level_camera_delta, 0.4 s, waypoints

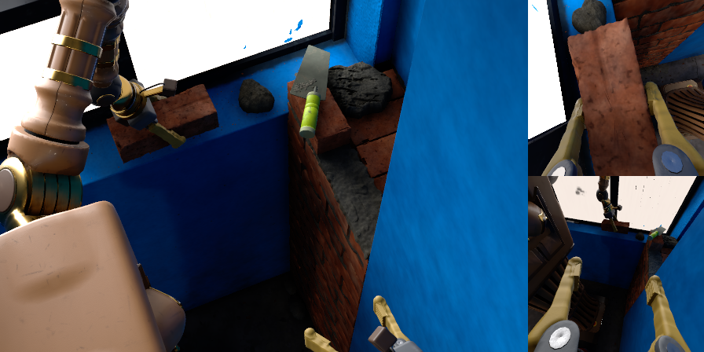R 80 1060 346, -49 42 76, 87 18 46, 100. L -235 1287 836, 42 88 21, 40 2 -92, 85. Camera 1366, -3 88 48, 100 3 0

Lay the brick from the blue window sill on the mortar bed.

R500500499500500500500 L518485476500519500481
